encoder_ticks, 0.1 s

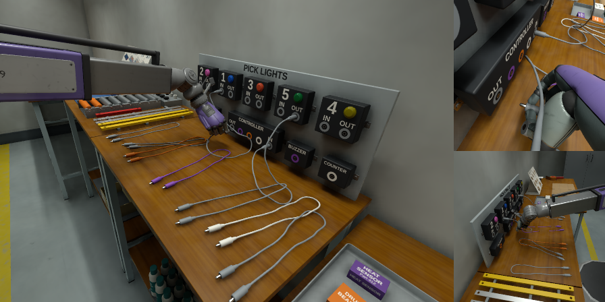R joints -15 81 218 -36 -70 128, 824 99 49, 48 15 -86, -3 -98 -19, 0, tips 14 37 105, 19 57 104, 7 32 68, -8 29 62, -18 31 55. Torso joints 693. Base. Camera 287 -509 390, 61 65 -46, 75 -66 6
1878,2974,218,1642,1257,3507,0,14,37,105,19,57,104,7,32,68,-8,29,62,-18,31,55,693,0,0,2048

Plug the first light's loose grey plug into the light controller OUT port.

1878,2974,219,1642,1256,3507,0,19,52,95,22,44,95,7,33,69,-8,29,62,-16,31,56,693,0,0,2048
